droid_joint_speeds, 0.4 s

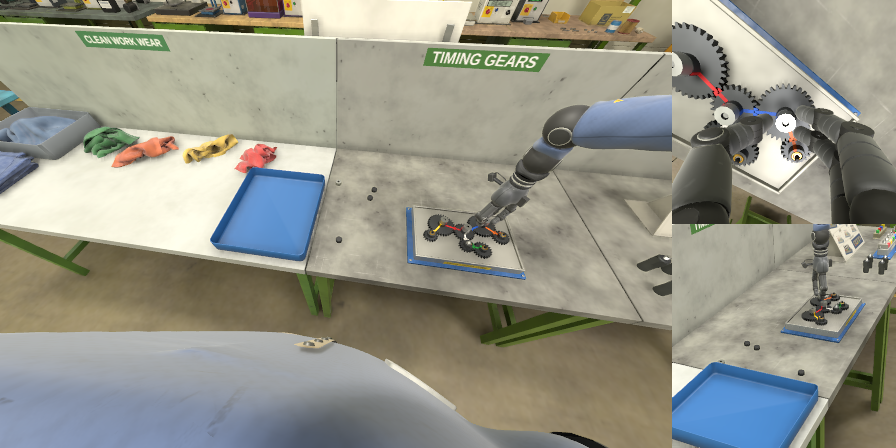R joints 112 39 -134 103 -57 10 -165, 764 -310 76, 0 0 -100, 71 -71 0, 28, tips 0 -26 177, 15 25 178, -15 25 178. Torso joints 720. Base. Camera 126 20 717, 55 21 -81, 35 -93 -1

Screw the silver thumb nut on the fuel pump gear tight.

[0.00, 0.00, 0.00, 0.00, 0.00, 0.00, 0.00, 0.98, 0.000, 0.013, 0.000, 0.000, -0.018, 0.000, 0.000, -0.024, 0.000, 0.000, 0.000, 0.000, 0.000]
